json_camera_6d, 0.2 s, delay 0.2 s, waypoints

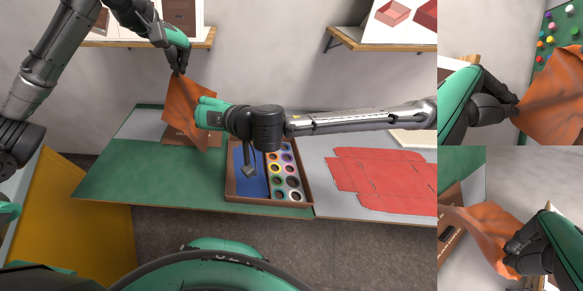R -21 -91 429, 1 -39 92, -100 -1 1, 0, tips 11 42 124, 20 48 125, 3 52 127, -12 47 121, -28 49 110. L -118 -214 425, -20 39 90, -74 54 -40, 0, tips 15 -45 125, 23 -52 126, 4 -48 126, -13 -47 122, -28 -49 109. Base. Head 8 46. Camera 561, -1 -62 -78
{"right": {"position": [-0.021, -0.091, 0.429], "rotation": [-0.003, 0.922, 0.388, -1.000, -0.009, 0.011], "gripper": 0.000, "thumb": [0.011, 0.042, 0.124], "index": [0.020, 0.048, 0.125], "middle": [0.003, 0.052, 0.127], "ring": [-0.012, 0.047, 0.121], "little": [-0.028, 0.049, 0.110]}, "left": {"position": [-0.118, -0.214, 0.425], "rotation": [0.644, 0.743, -0.180, -0.739, 0.545, -0.396], "gripper": 0.000, "thumb": [0.015, -0.045, 0.125], "index": [0.023, -0.052, 0.126], "middle": [0.004, -0.048, 0.126], "ring": [-0.013, -0.047, 0.122], "little": [-0.028, -0.049, 0.109]}, "base": [0.000, 0.000, 0.000], "head": [0.140, 0.803]}

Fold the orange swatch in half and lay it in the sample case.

{"right": {"position": [-0.030, -0.087, 0.438], "rotation": [-0.012, 0.931, 0.364, -0.999, -0.022, 0.023], "gripper": 0.000, "thumb": [0.017, 0.063, 0.117], "index": [0.019, 0.037, 0.120], "middle": [0.004, 0.045, 0.123], "ring": [-0.012, 0.047, 0.121], "little": [-0.028, 0.049, 0.110]}, "left": {"position": [-0.116, -0.220, 0.430], "rotation": [0.553, 0.809, -0.200, -0.816, 0.477, -0.328], "gripper": 0.000, "thumb": [0.017, -0.067, 0.116], "index": [0.020, -0.036, 0.120], "middle": [0.005, -0.041, 0.123], "ring": [-0.013, -0.047, 0.122], "little": [-0.028, -0.049, 0.109]}, "base": [0.000, 0.000, 0.000], "head": [0.141, 0.803]}
